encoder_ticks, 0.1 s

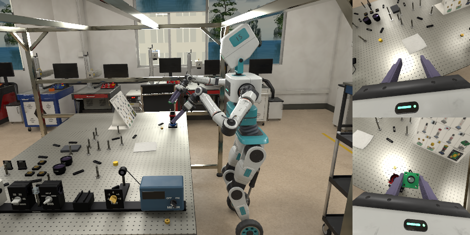R joints 51 75 -41 101 -99 62 2, 569 -396 213, 61 20 -77, 33 -95 1, 53. L joints 46 49 -31 127 -130 91 37, 524 216 233, 65 -17 -74, -25 -97 0, 65. Torso joints 375. Base. Camera 478 1824 741, 2 -96 -29, -100 -2 -2
2626,2901,1577,3200,918,2755,2076,53,2567,2607,1694,3493,571,3079,2468,65,375,0,0,2048

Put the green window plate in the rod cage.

2644,2863,1557,3288,775,2804,2310,43,2566,2607,1694,3493,572,3078,2467,65,375,0,0,2048
